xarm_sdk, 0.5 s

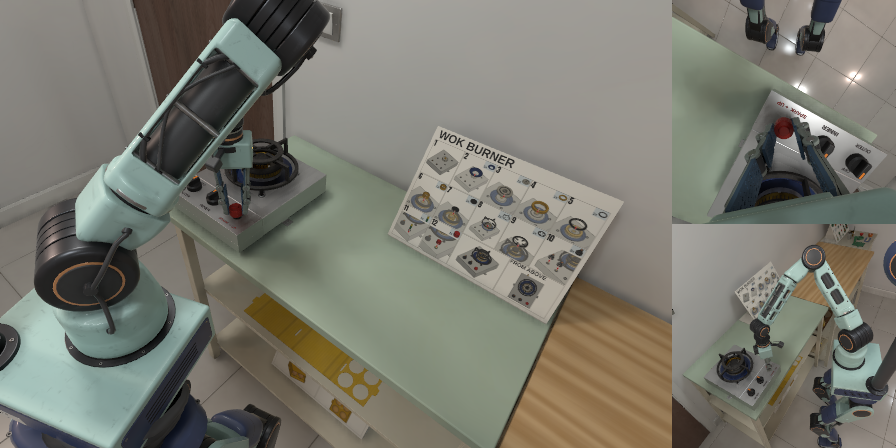R 425 39 109, -2 0 -100, -41 91 1, 30. Base. Camera -206 -373 739, 71 18 -68, 32 -95 7
arm.set_servo_cartesian([424.7, 39.4, 109.0, 179.6, -0.8, -155.6])
arm.set_gripper_position(182)
base.move(0.0, 0.0, 0.0)

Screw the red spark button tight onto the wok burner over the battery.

arm.set_servo_cartesian([424.3, 38.8, 102.1, 179.8, -0.6, -161.4])
arm.set_gripper_position(1)
base.move(-0.1, -0.1, 0.0)
